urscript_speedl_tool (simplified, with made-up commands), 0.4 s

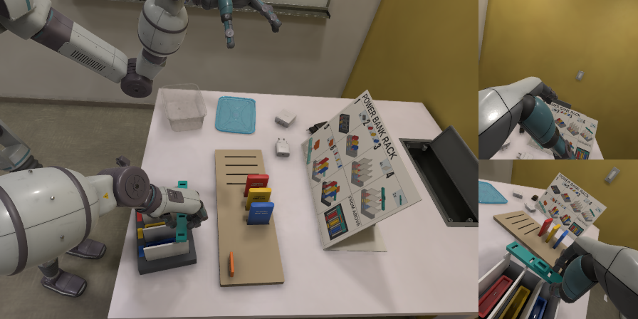R -82 731 425, -1 100 2, 96 0 28, 23, tips 24 35 153, 34 80 155, 9 77 154. L 75 383 810, 52 53 -67, -85 22 -48, 119, tips 21 14 152, 30 -130 154, 6 -130 154. Base. Camera 876, 7 74 67, 100 -10 0

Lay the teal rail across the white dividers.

right: speedl(in_tool([0.000, 0.000, 0.001, 0.02, 0.10, -0.15]), a=5)
right: rq_move(238)
right: set_thumb([0.000, 0.000, 0.000])
right: set_index([-0.001, -0.005, 0.000])
right: set_middle([0.000, 0.001, 0.002])
left: speedl(in_tool([0.000, 0.000, 0.000, 0.00, 0.00, 0.00]), a=5)
left: rq_move(0)
left: set_thumb([0.000, 0.000, 0.000])
left: set_index([0.000, 0.000, 0.000])
left: set_middle([0.000, 0.000, 0.000])
set_base([0.000, 0.000, 0.000])
